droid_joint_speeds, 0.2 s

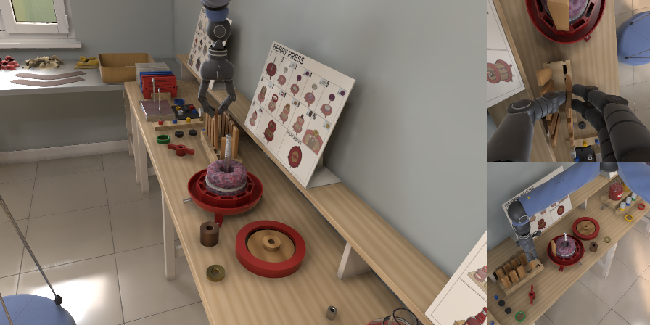R joints 98 18 -113 85 -70 8 2, 842 -34 1000, 1 -1 -100, -91 42 -1, 7, tips 0 -15 176, 15 14 178, -15 14 178. Torso joints 834. Base. Camera 306 -1027 1452, 48 72 -50, 85 -52 8

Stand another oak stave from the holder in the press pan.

[0.13, 0.37, 0.02, 0.57, -0.04, -0.11, 1.35, 1.00, 0.000, 0.000, 0.000, 0.000, 0.000, 0.000, 0.000, 0.000, 0.000, 0.006, 0.000, 0.000, 0.00]
